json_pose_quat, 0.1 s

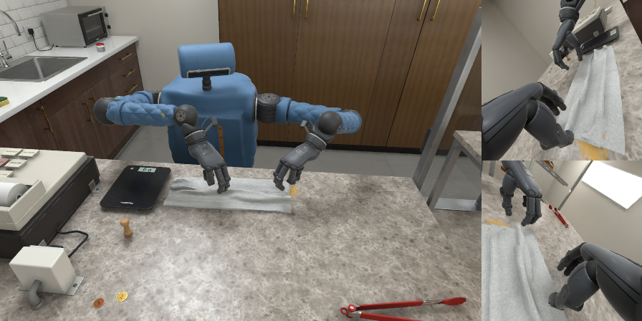R 589 117 975, 9 10 -99, 74 66 13, 45, tips 17 14 124, 26 75 125, 6 75 124, -13 41 66. L 544 326 963, 11 -14 -98, -66 73 -17, 40, tips 17 -17 123, 26 -74 125, 6 -74 124, -13 -40 67. Camera 1308 267 1552, -82 -9 -56, -11 99 0
{"right": {"position": [0.589, 0.117, 0.975], "rotation": [0.020, 0.410, 0.910, 0.063], "gripper": 0.045, "thumb": [0.017, 0.014, 0.124], "index": [0.026, 0.075, 0.125], "middle": [0.006, 0.075, 0.124], "ring": [-0.013, 0.041, 0.066]}, "left": {"position": [0.544, 0.326, 0.963], "rotation": [0.025, -0.356, 0.930, -0.083], "gripper": 0.040, "thumb": [0.017, -0.017, 0.123], "index": [0.026, -0.074, 0.125], "middle": [0.006, -0.074, 0.124], "ring": [-0.013, -0.040, 0.067]}}

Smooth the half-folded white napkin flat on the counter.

{"right": {"position": [0.597, 0.148, 0.976], "rotation": [0.022, 0.349, 0.933, 0.080], "gripper": 0.036, "thumb": [0.017, 0.019, 0.124], "index": [0.026, 0.070, 0.125], "middle": [0.006, 0.070, 0.124]}, "left": {"position": [0.540, 0.328, 0.963], "rotation": [0.034, -0.285, 0.953, -0.100], "gripper": 0.033, "thumb": [0.017, -0.021, 0.123], "index": [0.026, -0.069, 0.125], "middle": [0.006, -0.070, 0.124]}}
